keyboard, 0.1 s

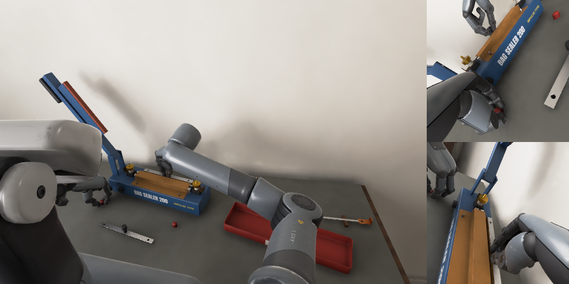R -169 583 705, -3 100 5, -63 -6 78, 0, tips 17 40 123, 24 56 124, 6 56 125, -13 42 57. L -391 647 636, -2 99 10, -72 5 -69, 6, tips 17 -37 123, 25 -59 124, 6 -61 124, -14 -43 56. Camera 673, -1 55 84, 100 2 0

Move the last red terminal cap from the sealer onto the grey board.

R> thumb -1 -3 2 index 0 1 0 middle 0 2 1 L> x2 thumb 0 2 1 index 0 -2 0 middle 0 -1 0
